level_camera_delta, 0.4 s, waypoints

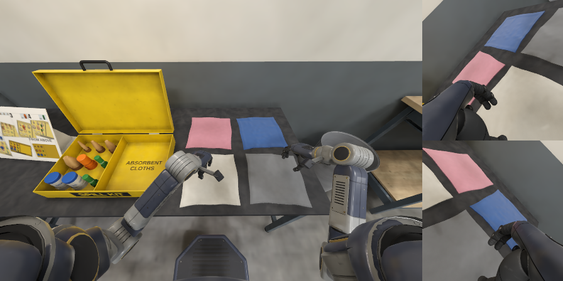R 354 545 329, 0 100 0, -28 0 96, 53, tips 15 12 124, 24 80 125, 6 81 125, -10 40 66, -22 40 59. L -28 552 295, 0 100 0, -35 0 -94, 52, tips 15 -13 124, 24 -80 125, 6 -80 125, -10 -40 66, -21 -39 60. Base. Head 0 50. Camera 698, 0 77 64, 100 0 0

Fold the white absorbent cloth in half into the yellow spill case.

R375516532500446500496t501502500i500499500m500499500r500500500l500500500 L508512479500551500497t500498500m500500500r500500499
